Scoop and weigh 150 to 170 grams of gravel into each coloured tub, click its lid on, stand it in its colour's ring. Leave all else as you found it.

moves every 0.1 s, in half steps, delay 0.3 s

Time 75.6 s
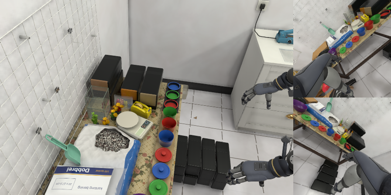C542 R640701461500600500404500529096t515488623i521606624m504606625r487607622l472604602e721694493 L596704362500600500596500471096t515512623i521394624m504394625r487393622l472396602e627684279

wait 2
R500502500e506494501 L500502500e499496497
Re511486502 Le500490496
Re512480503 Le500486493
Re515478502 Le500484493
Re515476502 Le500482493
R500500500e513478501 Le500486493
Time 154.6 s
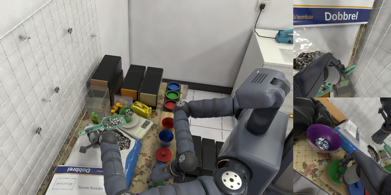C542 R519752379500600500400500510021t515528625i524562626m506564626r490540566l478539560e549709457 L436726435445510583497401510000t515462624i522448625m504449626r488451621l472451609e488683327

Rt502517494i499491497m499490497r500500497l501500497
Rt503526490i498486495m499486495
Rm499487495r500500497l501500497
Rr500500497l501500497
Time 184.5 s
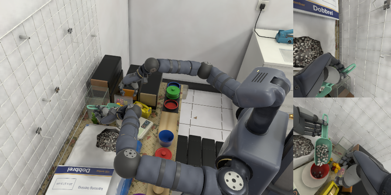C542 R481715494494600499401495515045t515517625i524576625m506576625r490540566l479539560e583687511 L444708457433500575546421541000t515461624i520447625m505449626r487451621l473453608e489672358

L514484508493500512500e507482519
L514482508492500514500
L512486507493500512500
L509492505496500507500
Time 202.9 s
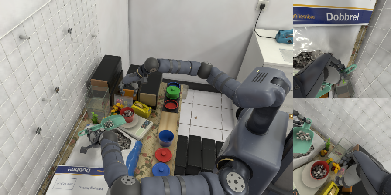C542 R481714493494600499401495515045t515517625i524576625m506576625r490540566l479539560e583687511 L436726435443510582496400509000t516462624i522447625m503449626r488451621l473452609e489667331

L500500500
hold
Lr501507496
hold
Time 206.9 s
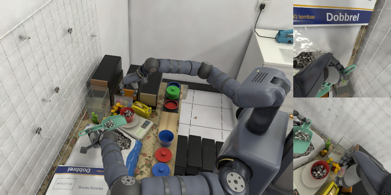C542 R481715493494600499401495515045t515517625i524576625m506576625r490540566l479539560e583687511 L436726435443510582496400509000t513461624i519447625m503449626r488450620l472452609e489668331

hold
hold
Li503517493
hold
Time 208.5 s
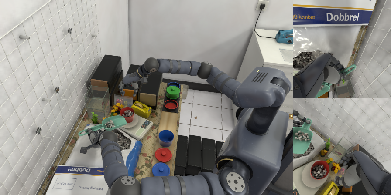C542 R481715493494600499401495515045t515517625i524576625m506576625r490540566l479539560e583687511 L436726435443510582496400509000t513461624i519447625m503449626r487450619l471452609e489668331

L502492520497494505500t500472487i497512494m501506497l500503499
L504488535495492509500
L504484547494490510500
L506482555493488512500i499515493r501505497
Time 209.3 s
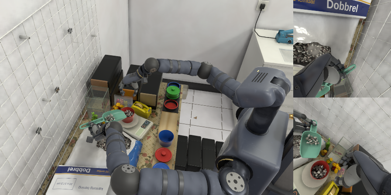C542 R481715493494600499401495515045t515517625i524576625m506576625r490540566l479539560e583687511 L437723445436509577503401514000t514461624i521447625m503449626r487451619l472452609e488667342

L515472518486498527500
L516470512485500528500t501473488i497514494l501503498
L517472511483500527500
L517474511485500524500
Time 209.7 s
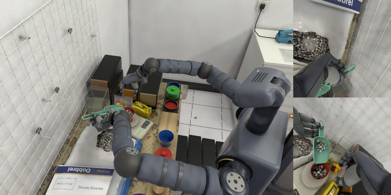C542 R481715494494600499401495515045t515517625i524576625m506576625r490540566l479539560e583687511 L439717454431506572519405525000t514461624i523447625m503449626r487450619l472452609e490663357

L517478511489500521500i499516493r501504498
L515484507491498515500
L511486505492498514500
L509488505493500512500i502517493m501507497e508488517
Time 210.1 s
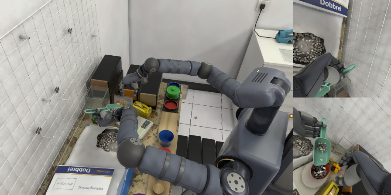C542 R481715493494600499401495515045t515517625i524576625m506576625r490540566l479539560e583687511 L442712456430501572535413535000t514461624i520446625m503449626r488451619l472453608e492661361

L509490505494500510500e508488514
L509488505495500509500e508490514
L511490505494500510500
L513486506493500512500i503517492r501503498l500501500
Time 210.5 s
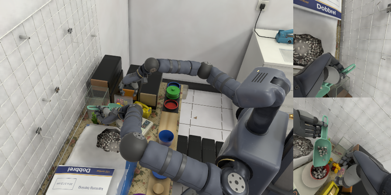C542 R481715493494600499401495515045t515517625i524576625m506576625r490540566l479539560e583687511 L444709458430498571544420541000t513461624i517447625m503449626r488451619l472453608e493658365

L512484507492500514500
L514484508493500515500
L512486507494500513500i499515493e501506510
L510490506495500509500e496512502
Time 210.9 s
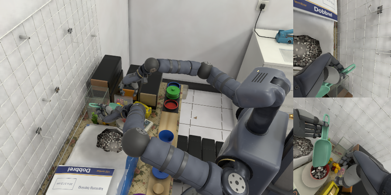C542 R481715493494600499401495515045t515517625i524576625m506576625r490540566l479539560e583687511 L447706459430496572551426545000t514461624i520447625m503449626r488451619l472453608e495656369

Le496512500
L502498501499500502500
Lt502472487r500503499
hold
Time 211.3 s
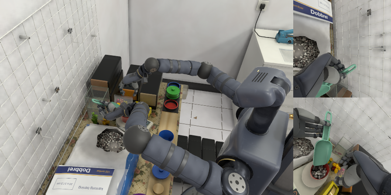C542 R481715493494600499401495515045t515517625i524576625m506576625r490540566l479539560e583687511 L449703461431494572556433548000t514461624i521447625m503449626r488450619l472452609e495657371

hold
L491496495503504499500
L480492490504508498500
L456494480505520496500
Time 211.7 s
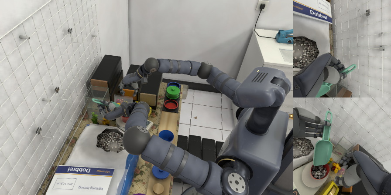C542 R481715493494600499401495515045t515517625i524576625m506576625r490540566l479539560e583687511 L449703461431493572557433548000t514461624i521447625m503449626r488450619l472452609e495657371

L435502469505532496500l501503499
L418516461504542498500
L416526460501548498500e473550399
L428526468500548504500e478564414
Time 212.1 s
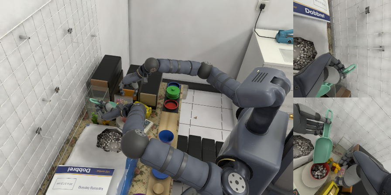C542 R481715494494600499401495515045t515517625i524576625m506576625r490540566l479539560e583687511 L445702459436493577559431543000t514461624i521447625m503449626r488450619l472452609e493657364

L448522477498548511500e483586424
L471518487497544520500e489618434
L486514489499536528500
L504518490503526530500
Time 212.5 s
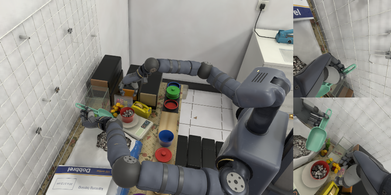C542 R481715493494600499401495515045t515517625i524576625m506576625r490540566l479539560e583687511 L429706452463491593569431521000t514461624i521447625m503449626r488450619l472453609e488667345

L519524493504516531500
L524538491504508524500
L522542490504502517500
L522542495e538600500
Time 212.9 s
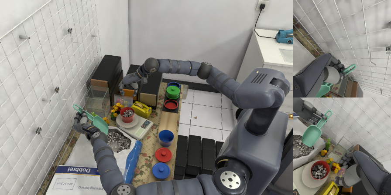C542 R481715493494600499401495515045t515517625i524576625m506576625r490540566l479539560e583687511 L428710451493488599584446500000t514461624i521447625m503449626r488451619l472453609e488698333

L518544497501498498500e529568502
L513542506498500487500e511522505
L507540511496504479500i499517493m501507496e493486507
L506532520495512478500i499518492m501508495l499499500
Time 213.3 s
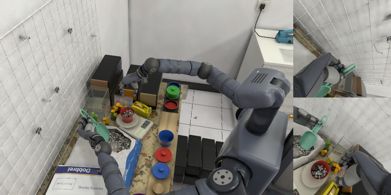C542 R481715493494600499401495515045t515517625i524576625m506576625r490540566l479539560e583687511 L432718449496486599589455497000t515461624i521446625m503449626r488451619l473454608e494715331

L508528526495520478500
L511520523494522482500l499498501
L516512519496522491500
L519508514496522495500
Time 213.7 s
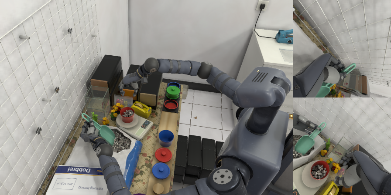C542 R481715493494600499401495515045t515517625i524576625m506576625r490540566l479539560e583687511 L435726452500489599581442493000t515461624i520446626m503449625r488452619l473454608e491708334

L524504508498522496500i501519491m502509495
L528506501495522497500
L530512490494514494500
L526514481495504492500
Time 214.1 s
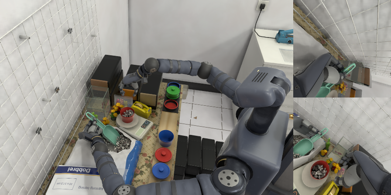C542 R481715493494600499401495515045t515517625i524576625m506576625r490540566l479539560e583687511 L438729456514490599575436483000t515461624i519446626m503449625r488452619l472452609e487692340

L523512470498494496500t500472487m500508496
L523506467498488499500
L521502466499486502500
L518500471500488504500e528608432
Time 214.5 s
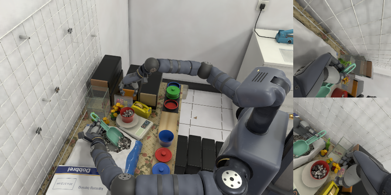C542 R481715493494600499401495515045t515517625i524576625m506576625r490540566l479539560e583687511 L444730454522491597570433478000t516461624i519446625m505449625r488452619l473452609e487685338

L512502470500488504500e530602451
L503510472499488497500e525568466
L499518476496488491500e514532481
L494526482495490485500e505510491
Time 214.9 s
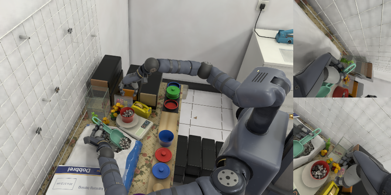C542 R481715493494600499401495515045t515517625i524576625m506576625r490540566l479539560e583687511 L448729448513492599573433485000t516461624i519446625m504449625r488451619l473452609e492704325

L493530489494492482500e499496497
L493530489494494482500t498472486e497492501
L496528491494496482500
L496526491494496487500
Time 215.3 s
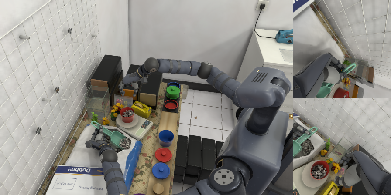C542 R481715493494600499401495515045t515517625i524576625m506576625r490540566l479539560e583687511 L446732444504493600568428492000t516461624i519446625m504449626r488451619l473452609e493707322

L497522493496498488500
L494518494496498483500
L491516492496498479500
L484514488498494477500t499473487i500517492r501502499l499501499
